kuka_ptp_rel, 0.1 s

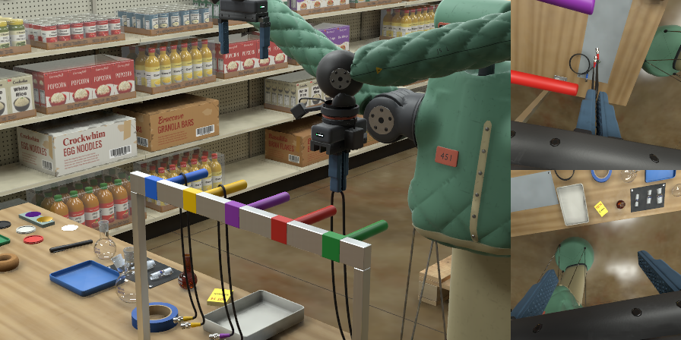R joints 0 119 35 116 -48 103 -139, 493 -416 1436, 0 0 -100, 0 -100 0, 110. L joints 134 23 -123 97 129 -76 143, 752 28 1261, -1 0 -100, -100 7 1, 4. Torso joints 680. Camera 2023 867 1752, -74 -61 -29, -63 77 0

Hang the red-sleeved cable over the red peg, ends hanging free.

R: PTP_REL {A1 0.02, A2 -0.04, A3 -0.01, A4 0.06, A5 -0.02, A6 -0.01, A7 0.03}
L: PTP_REL {A1 -0.85, A2 -0.49, A3 -0.10, A4 -2.03, A5 -0.15, A6 -0.43, A7 -1.21}
L: GRIP(0.0)
